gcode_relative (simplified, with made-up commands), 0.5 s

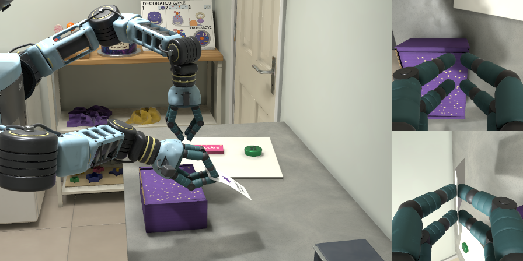R 573 -135 162, 90 12 -42, -42 -6 -91, 0, tips 19 -6 130, 19 5 130, -19 6 130, -19 -6 131. L 519 113 166, 0 1 -100, 99 12 0, 5, tips 19 11 131, 19 -10 131, -19 -11 131, -19 11 131. Base. Camera 507 -1280 679, 3 94 -34, 100 -3 0

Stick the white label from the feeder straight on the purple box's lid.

T1 G91 G1 X-84.9 Y98.8 Z1.3 A-0.1 B-0.1 C-0.2 S0.0
T2 G91 G1 X0.1 Y0.4 Z-0.1 A0.0 B0.0 C0.0 S4.9
